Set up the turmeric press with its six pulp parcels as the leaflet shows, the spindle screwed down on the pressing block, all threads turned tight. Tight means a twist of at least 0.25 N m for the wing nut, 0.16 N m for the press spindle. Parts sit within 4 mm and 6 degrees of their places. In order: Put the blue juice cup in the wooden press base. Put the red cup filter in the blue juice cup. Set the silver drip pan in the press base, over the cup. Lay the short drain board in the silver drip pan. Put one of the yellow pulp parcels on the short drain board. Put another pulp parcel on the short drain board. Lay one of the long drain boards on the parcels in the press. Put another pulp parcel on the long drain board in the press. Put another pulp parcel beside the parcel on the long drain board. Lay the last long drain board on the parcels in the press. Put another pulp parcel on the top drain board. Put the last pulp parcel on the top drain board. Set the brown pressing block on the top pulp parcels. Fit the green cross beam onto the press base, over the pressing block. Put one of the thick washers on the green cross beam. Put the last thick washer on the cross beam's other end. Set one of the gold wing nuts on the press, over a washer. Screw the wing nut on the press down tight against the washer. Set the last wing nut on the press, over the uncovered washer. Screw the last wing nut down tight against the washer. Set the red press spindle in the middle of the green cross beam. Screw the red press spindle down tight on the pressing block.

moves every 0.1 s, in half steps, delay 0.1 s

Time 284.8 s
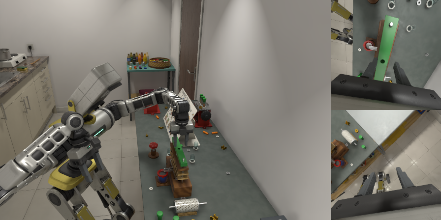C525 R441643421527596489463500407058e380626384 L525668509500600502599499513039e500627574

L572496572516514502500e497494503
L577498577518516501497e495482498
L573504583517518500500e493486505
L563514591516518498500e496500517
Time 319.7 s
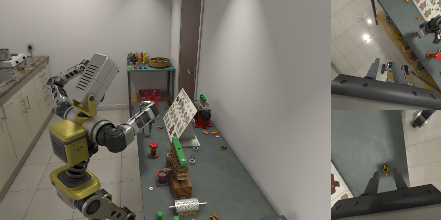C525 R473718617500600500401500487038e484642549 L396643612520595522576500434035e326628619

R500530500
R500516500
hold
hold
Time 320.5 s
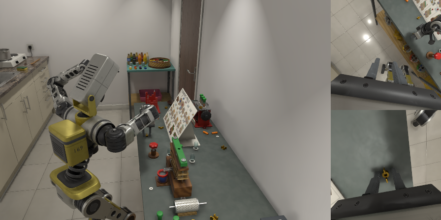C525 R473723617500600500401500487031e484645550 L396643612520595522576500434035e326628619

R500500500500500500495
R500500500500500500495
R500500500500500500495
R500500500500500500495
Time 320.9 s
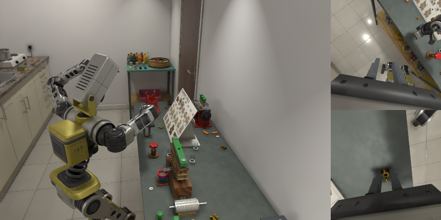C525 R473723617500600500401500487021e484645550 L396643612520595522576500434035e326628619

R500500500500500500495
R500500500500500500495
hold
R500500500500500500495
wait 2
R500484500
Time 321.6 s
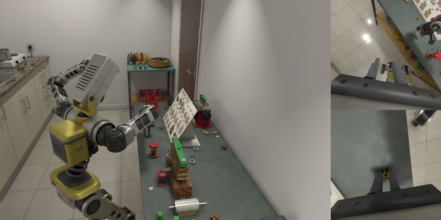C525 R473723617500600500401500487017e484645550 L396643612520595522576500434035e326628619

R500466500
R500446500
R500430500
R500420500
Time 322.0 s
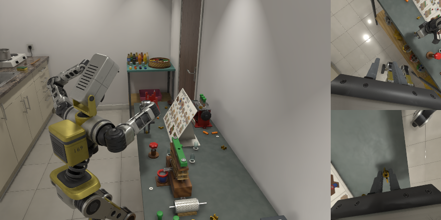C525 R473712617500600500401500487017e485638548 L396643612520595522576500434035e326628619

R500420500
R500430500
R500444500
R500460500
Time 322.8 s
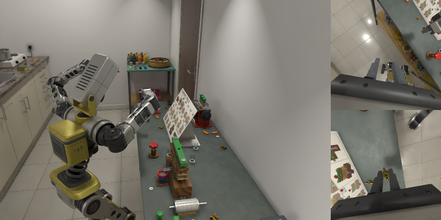C525 R473693617500600500401500487017e485628546 L396643612520595522576500434035e326628619

hold
B500500493
B500500479
R501500499 B500500464
L503500500 B500500452
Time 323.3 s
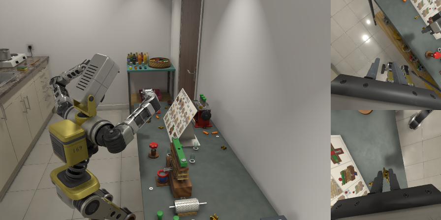C525 R477693614500600500400500491017e486628544 L400644612521595521573500431035e329628621

B500500442
R501500499 L501500499 B500500435
L501500498 B500500431
R501500498500502500500 B500500429
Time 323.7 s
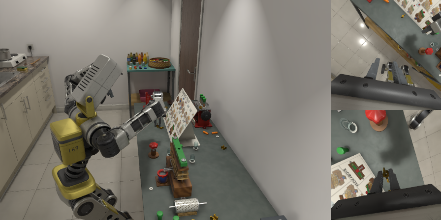C525 R497693594500600500401500512017e491628523 L421644609525595517557500418035e355628633

B500500431
B500500436
B500500444
R499498502 B500500454
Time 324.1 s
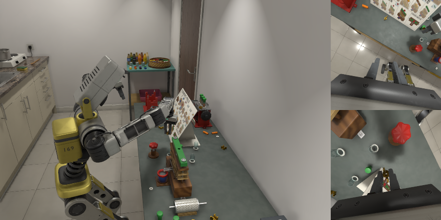C525 R512693573500600500406500533017e492628504 L440644602527595511539500408035e381628639

B500500467
B500500481
R499500502 L497500501
R499500504500498500500
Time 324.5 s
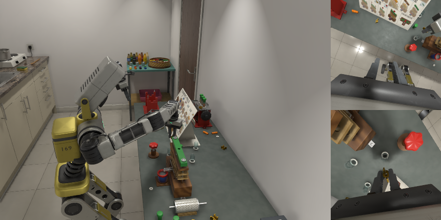C525 R516693565500600500408500539017e491628498 L447644599528595509533500405035e389628640

hold
R500500500
L500500500
hold
hold
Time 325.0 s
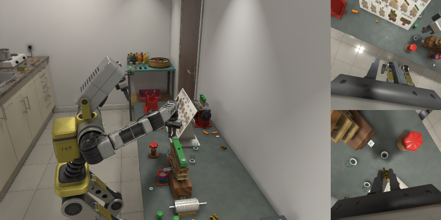C525 R515693566500600500408500538017e491628498 L446644599528595510533500406035e389628640

R493488483500496500500
R485472463500492500500
R478456442500490500500
R473446425500488500500
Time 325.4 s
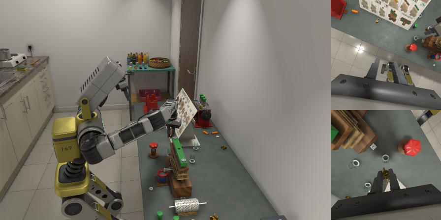C525 R513689560500600500406500534017e492625493 L446644600528595509533500406035e389628640

R471440418499484502500
R468438415499484502500
R469440413499484502500
R471440414497484501500
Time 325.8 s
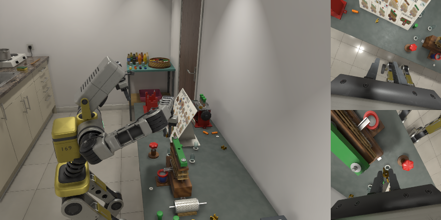C525 R506674539500600501402500522017e494612468 L446644600528595509533500406035e389628640

R478444410497482501500
R490448406499482502500e481482407
R507458401499482502500e479492408
R524470400498482499500
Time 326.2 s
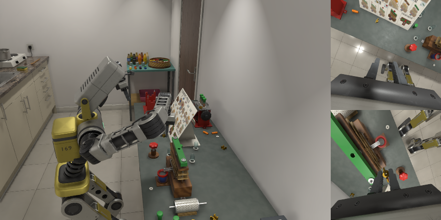C525 R503664522500600501401500510017e491609453 L446644599528595509533500406035e389628640

R540484402498482499500
R554494404497482501500
R561502409499484502500
R562504412500484500500e486524449
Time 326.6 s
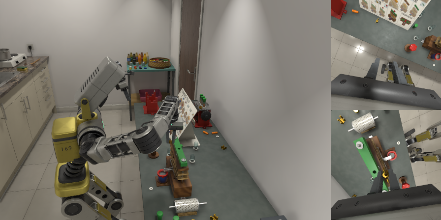C525 R514661498500600501400500495017e487615431 L446644599528595509533500406035e389628640

R557504420498486499500
R549504432498488499500
R535504453498492499500
R521502471500494500500
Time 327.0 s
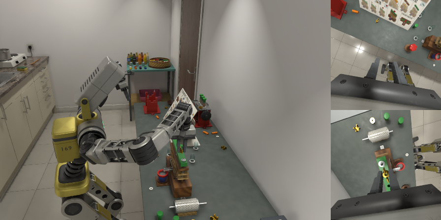C525 R525662483499600500401499486017e485619424 L446644599528595510533500406035e389628640

R509500486
hold
hold
hold
hold
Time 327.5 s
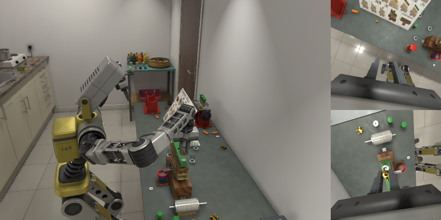C525 R526662481499600500401500485017e484619423 L446644599528595509533500406035e389628640

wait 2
R500512500
R500524500
R501528498
R501524498
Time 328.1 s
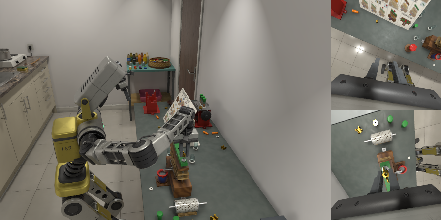C525 R526665481499600500401500485017e485620423 L446644599528595509533500406035e389628640

R500518500
R500514500
R500508500
hold
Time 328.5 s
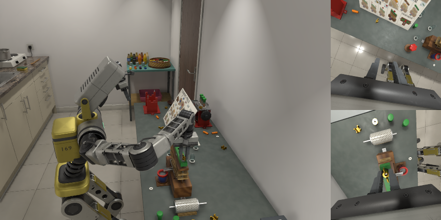C525 R526669481500600500401500485017e485622422 L446644600528595509533500406035e389628640

R500500500498500499500
hold
hold
R500502500500534500500
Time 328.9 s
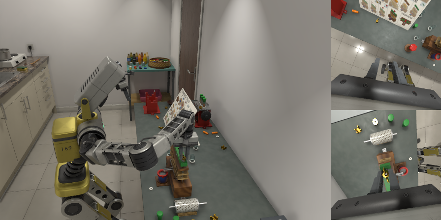C525 R526669481500600500401500485017e485622423 L446644600528595509533500406035e389628640

R500502500500566500500e496490501
R500502500500576500500
R501502498500578500500
R501502498500578500500
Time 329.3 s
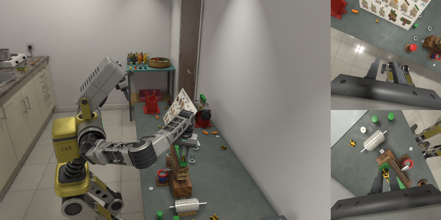C525 R526669481500600500408500538017e484620423 L446644600528595509533500406035e389628640

R501502498500580500500
R501502498500580500500e496488501
R501502498498572499500
R501502498498544499500
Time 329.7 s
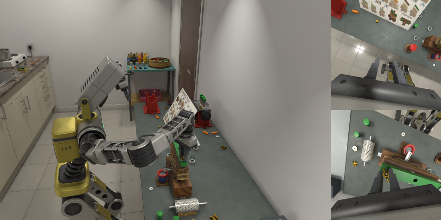C525 R526669481500600500444500583017e484618423 L446643600528595509533500406035e389628640

R503502497500516500531
hold
R501500498
hold
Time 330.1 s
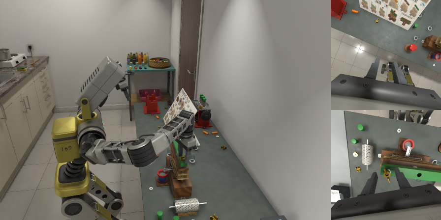C525 R526669481500600500450500587048e484619423 L446644599528595510533500406035e389628640

hold
hold
R499490502500484500500
R504482501500472500500
R522486499500474500500
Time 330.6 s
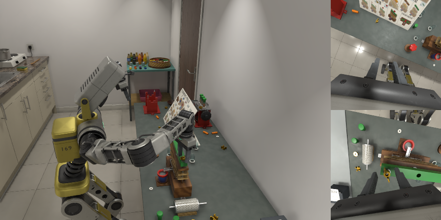C525 R526668481500600500443500582048e484618423 L446644599528595509533500406035e389628640

R537496496500482500500
R541500493500486500500
R534500486500488500500
R524500479501488498500
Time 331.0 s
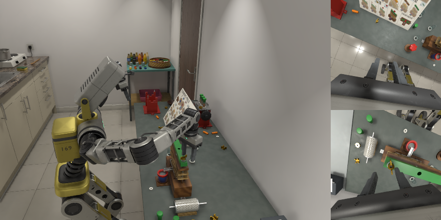C525 R533667480499600500433500574048e486619426 L446644600528595510533500406035e389628640

R521500469499488497500
R512500464499488497500
R492502468500488500500
R476500477498488499500
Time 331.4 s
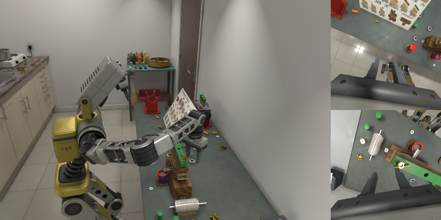C525 R536667474500600500425500567048e485621423 L446644600528595509533500406035e389628640

R470500488498486499500
R469500504500486500500
R471500515500486500500e492494493
R476500526500486500500
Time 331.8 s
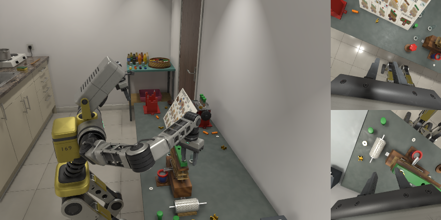C525 R530667473501600500419501559047e482621419 L446644599528595509533500406035e389628640

R484500535499486502500
R500500538501488503500
R513500536502488501500
R524500529501486498500
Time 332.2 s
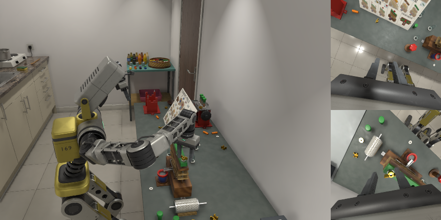C525 R528667478500600500414500551048e484620422 L446644599528595510533500406035e389628640

R531500519500488500500
R536500506500488500500
R534500493500488500500
R530500481501488498500
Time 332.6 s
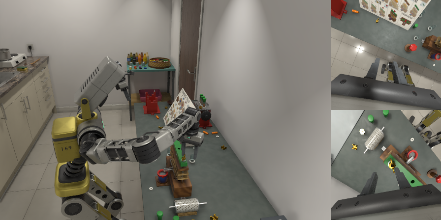C525 R534667482499600499409499541049e488619429 L446644600528595510533500406035e389628640

R524500472501488498500
R507502468501486498500
R491500470501486498500
R479500474500488500500
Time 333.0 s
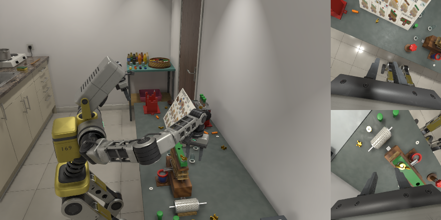C525 R538667478500600500406500533048e487620427 L446644600528595509533500406035e389628640

R472500484498488499500
R468500500498486499500
R468500512499486502500
R471500522499486502500e499490504
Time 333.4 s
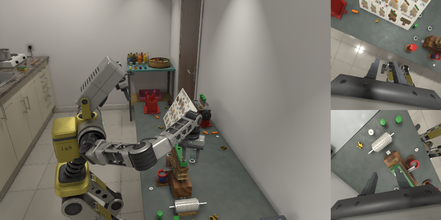C525 R532667475501600500403501522048e484622421 L446644600528595509533500406035e389628640

R481500531500486500500
R493500538500486500500
R508500539501486503500
R521500532501488503500
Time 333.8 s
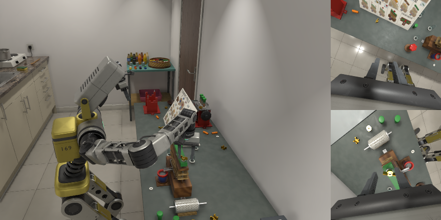C525 R529667480501600499401501513048e485620424 L446643599528595510533500406035e389628640

R526500524500490500500
R519500513501494498500
hold
hold
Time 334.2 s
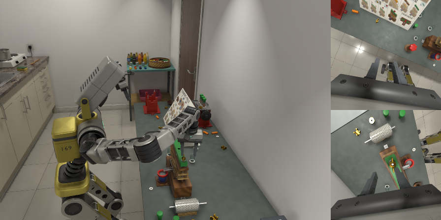C525 R532667486500600500400500505049e488619430 L446644600528595510533500406035e389628640

hold
R518500496500494500500
R530500491500488500500
R532500481501488498500
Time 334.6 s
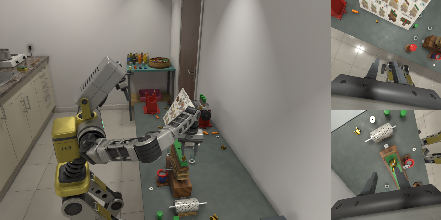C525 R535667486499600500400499502048e489620431 L446644600528595509533500406035e389628640

R522500474501488498500
R507500468500488500500
R495502466498486499500
R482502473498486499500
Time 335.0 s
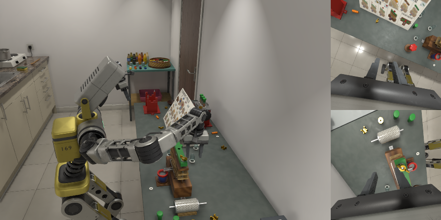C525 R538667480500600500400500492048e488621428 L446644600528595509533500406035e389628640

R472500484500486500500
R467500497500486500500
R465500505500486500500
R468498519499486502500
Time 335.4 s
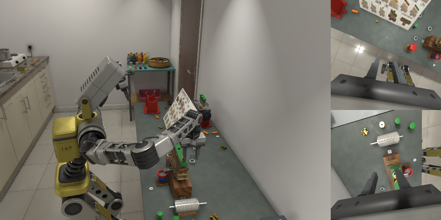C525 R532667478501600500402501482048e485622423 L446644600528595509533500406035e389628640

R477498530499488502500e502488511
R491500539500488500500
R501500539500486500500
R514500532499486502500
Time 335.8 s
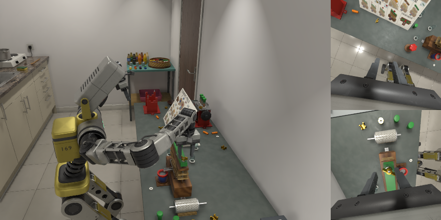C525 R529667484501600500404501472048e487620427 L446644599528595510533500406035e389628640

R525500526502488501500
R531500513502488501500
R535500504501488498500
R534502488501488498500
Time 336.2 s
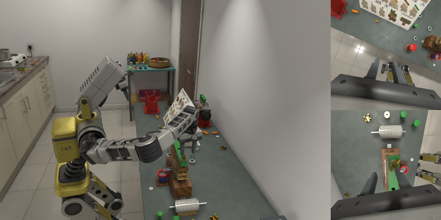C525 R532667488499600500407499464049e490620431 L446643599528595510533500406035e389628640

R523502476501486498500
R509500467501486498500
R497500467500488500500
R484500473500488500500
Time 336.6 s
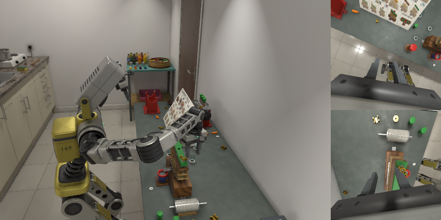C525 R537667484500600500411500454048e490621431 L446644600528595509533500406035e389628640

R473500480500486500500
R465500490497486501500
R463500502497486501500
R466500518500486500500
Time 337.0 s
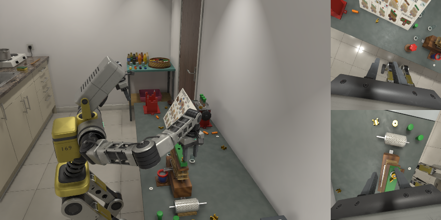C525 R531667480500600500417500445048e487623424 L446644599528595510533500406035e389628640

R474500527500486500500e500490506
R486500533499488502500
R498500535502488501500
R505500523
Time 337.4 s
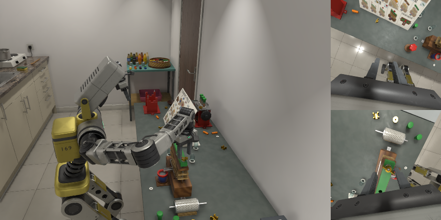C525 R527667485500600499422500437048e487621426 L446644599528595510533500406035e389628640

R503500503500498500500
R496502475
R491504452
R492508463
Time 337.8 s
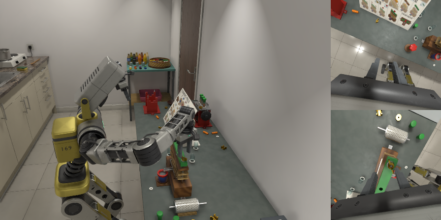C525 R527668484500600500424500435048e486622424 L446644600528595509533500406035e389628640

R498512487
R500510500
R499506502
R500504500
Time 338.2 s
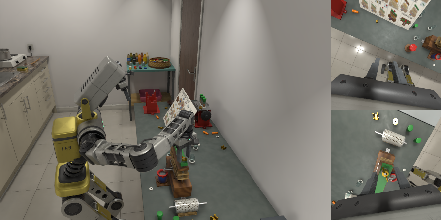C525 R526669481500600500424500435048e485623422 L446644600528595509533500406035e389628640

hold
R500500500
hold
R500498500500500500495
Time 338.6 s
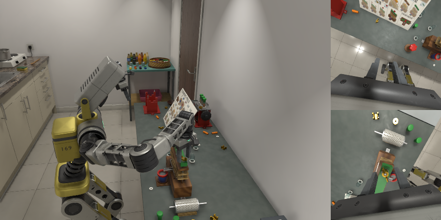C525 R526670481500600500424500435048e485623422 L446644600528595509533500406035e389628640

hold
R500500500500500500495
hold
R500500500500500500495
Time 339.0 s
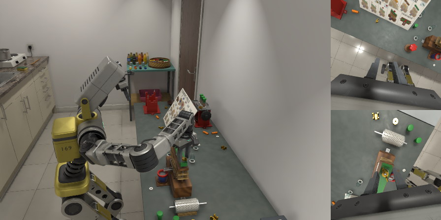C525 R526670481500600500424500435038e485623422 L446644599528595509533500406035e389628640

hold
R500500500500500500495
hold
R500500500500500500495
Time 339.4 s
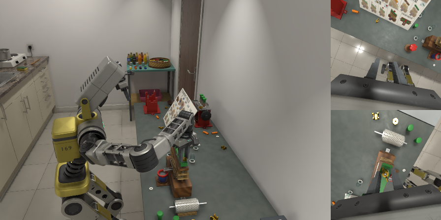C525 R526670481500600500424500435028e485623422 L446644599528595509533500406035e389628640

hold
R500500500500500500495
hold
R498500499500500500495
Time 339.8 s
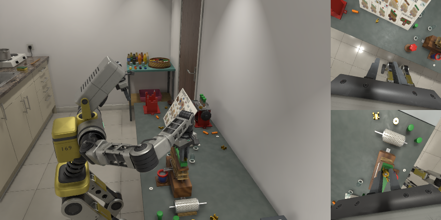C525 R526670481501600500424500435018e485623422 L446644600528595509533500406035e389628640

hold
R496500499499504502500
R497500497499528502500
R497500497500554500495
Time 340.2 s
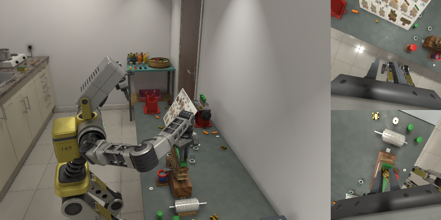C525 R526670481500600500419500442017e485623422 L446644600528595509533500406035e389628640

R499500497500566500500e496490501
R499500497499566502500
R499500497499566502505
R499500497500568500500
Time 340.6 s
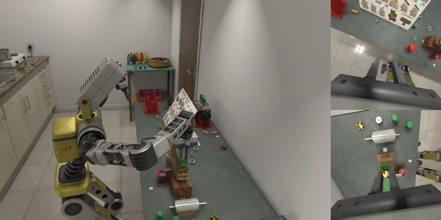C525 R526670481500600500401500487016e485622422 L446644600528595509533500406035e389628640

R499500497500568500500
R499500497500568500500
R498500499500568500500e497488503
R500500500500566500500
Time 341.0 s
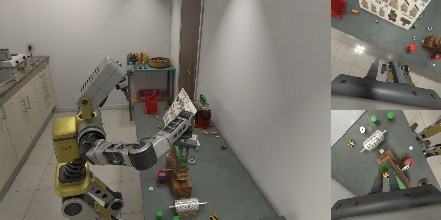C525 R526670481500600500405500532016e485622422 L446644600528595509533500406035e389628640

R500500500499566502500
R501500498500564500500
R501500498498542499505
hold
